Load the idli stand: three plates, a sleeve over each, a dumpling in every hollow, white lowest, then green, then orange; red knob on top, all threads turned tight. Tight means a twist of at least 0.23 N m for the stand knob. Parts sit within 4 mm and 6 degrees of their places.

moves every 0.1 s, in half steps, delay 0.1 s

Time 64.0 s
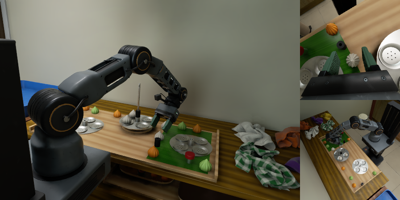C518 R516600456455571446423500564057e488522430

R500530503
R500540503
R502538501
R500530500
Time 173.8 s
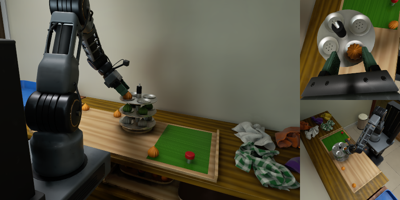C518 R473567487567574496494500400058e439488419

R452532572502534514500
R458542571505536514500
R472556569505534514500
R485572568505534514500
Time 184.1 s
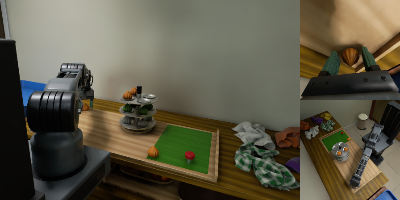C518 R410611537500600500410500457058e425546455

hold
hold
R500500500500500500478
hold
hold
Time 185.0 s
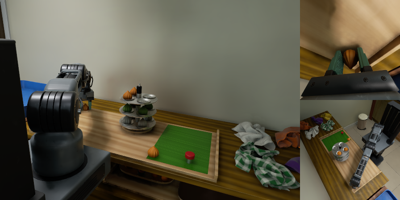C518 R410613537500600500410500457037e424546455

hold
R503490500
R505478496500502500500
R514458488500504500500
R527446477500508500500
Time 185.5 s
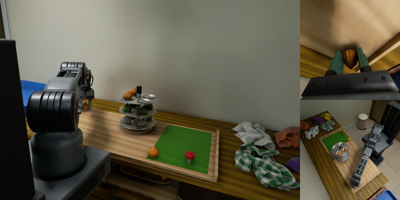C518 R411608536500600500409500458036e425540455

R547438463502512501500
R562438449499516502500
R570438442499518502500
R571442440500520500500
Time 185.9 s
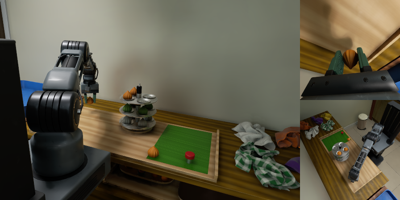C518 R423595526500600500405500468036e431517447

R571440440500520500500
R571440440498520499500
R571442440498520499500
R574442440498520499500
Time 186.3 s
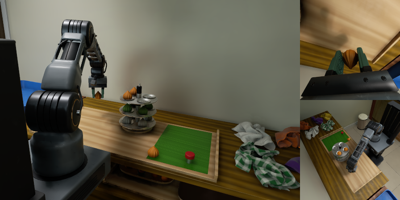C518 R436585515500600501402500480036e437504438

R574442440497520500500
R573442442497520500500
R573444442500520500500
R573442442500520500500
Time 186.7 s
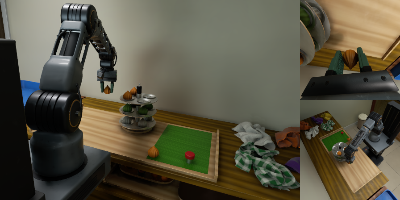C518 R451573502500600500400500495036e443493426

R574442440498520499500
R572446439498518499500
R575452436498518499500
R576462434498518499500
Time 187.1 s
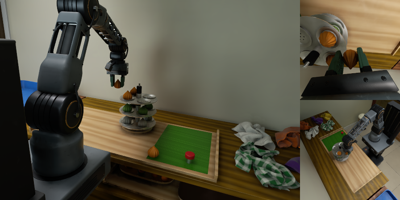C518 R468560487500600501401500510036e447484410

R582480436499518502500
R587500440499516502500
R588522451498514499500
R585538466498514499500
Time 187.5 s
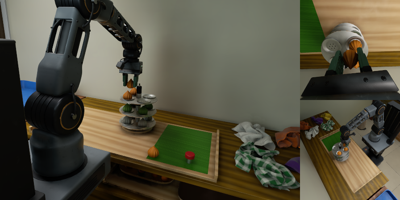C518 R484558476499600501402499521036e450482404

R569546486498510499500
R552546503500506500500
R530538507
R514526505
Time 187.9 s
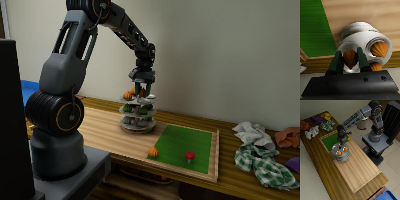C518 R497568473499600500404499528036e456484407

R503512502
hold
hold
hold
R500500500500502500500
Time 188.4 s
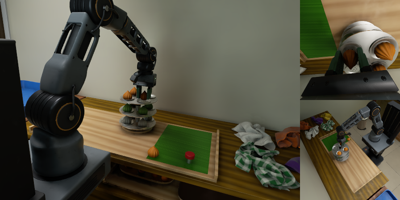C518 R498570474500600500404500527036e458485409

R500502500
R498506499
R498512499
R497514500
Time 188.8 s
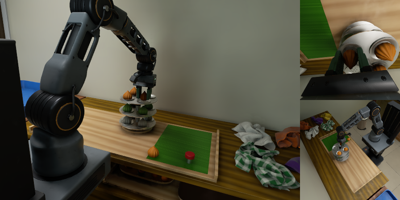C518 R498571474500600500404500528036e458485409

R499512502
R500508500
hold
hold
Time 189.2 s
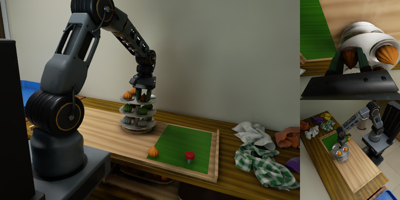C518 R497573474500600500404500528036e458486410

hold
R500500500500500500521
hold
hold
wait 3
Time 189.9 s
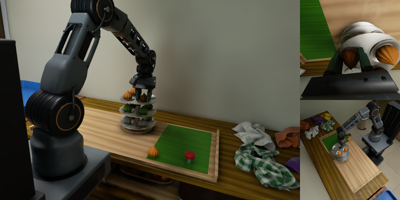C518 R497573474500600500404500528046e458486410

hold
hold
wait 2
R499494492
R499486482498504499500
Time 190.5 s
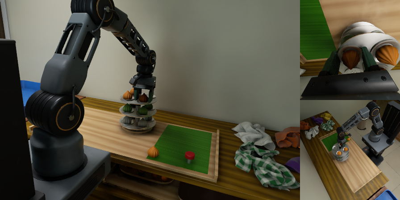C518 R497573474500600500404500528057e458486410

R497480463494508501500
R502480447493512502500
R523486435492516504500
R540494428490518503500
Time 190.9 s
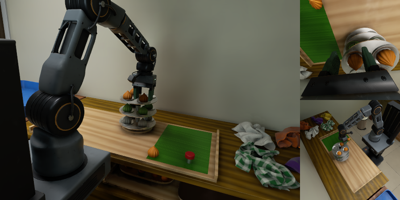C518 R498569465499600497406500535057e456483405

R544508426489518505500
R537522423489520505500
R525540419489520505500
R513554418488520506500
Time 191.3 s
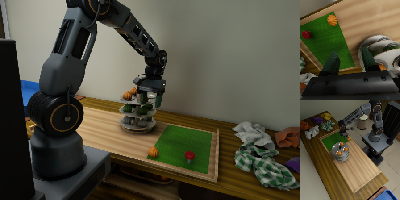C518 R506572449494599490412500548057e458482400

R509564420488520506500
R510570425490520507500
R509572430491520506500
R507572436491518506500
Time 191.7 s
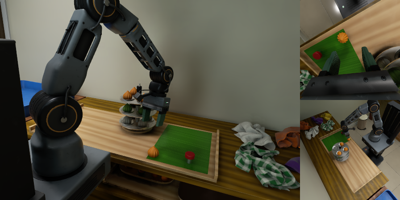C518 R508586432487598484420499560057e463483399

R506564452494514505500
R502556470496508502500
R501540486497504500500
R499526494
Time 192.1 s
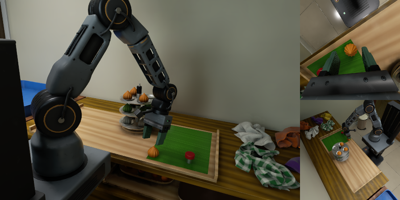C518 R509600423483597481426500567057e473488402

hold
hold
hold
hold
R500516500
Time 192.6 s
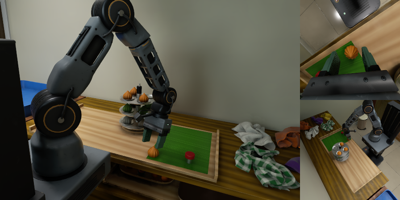C518 R509602423483597481426500567057e473489402

R500532500
R500540500
R500538500
R500530500
